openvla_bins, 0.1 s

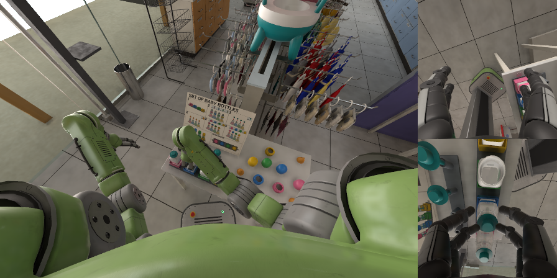R -91 117 746, 0 50 87, -31 82 -48, 42, tips 19 -29 146, 18 29 146, -18 23 145, -18 -23 145. L -425 74 686, 0 50 87, 69 -63 36, 126, tips 18 74 147, 18 -74 147, -18 -74 147, -18 74 147. Base. Camera 847, 0 -50 -87

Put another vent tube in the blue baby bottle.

128 128 128 128 128 128 90 128 128 128 128 128 128 128 129 129 128 127 129 128 128 128 128 128 128 255 128 128 128 128 128 128 128 128 128 128 128 128 128 128 128
